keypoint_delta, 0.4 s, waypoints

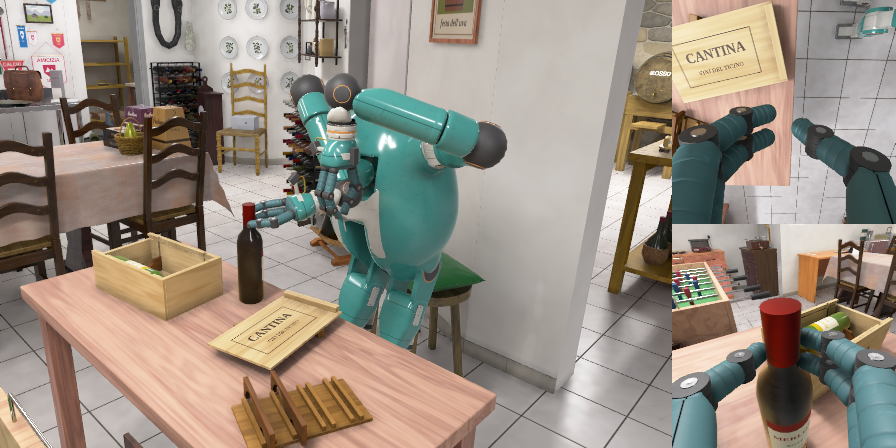R -181 403 1182, -93 21 -31, -32 -2 95, 23, tips 0 -22 145, 12 19 146, -12 19 147. L 16 337 1074, 0 100 0, 72 0 69, 13, tips 0 15 145, 12 -15 146, -12 -15 146. Base. Camera 1441, 1 33 95, 100 -3 0

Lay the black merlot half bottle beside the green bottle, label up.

R504445517498498507507499475t500530485i500477490m500476489 L500500500503500503497500497t500500500i500500500m500500500 B500500500
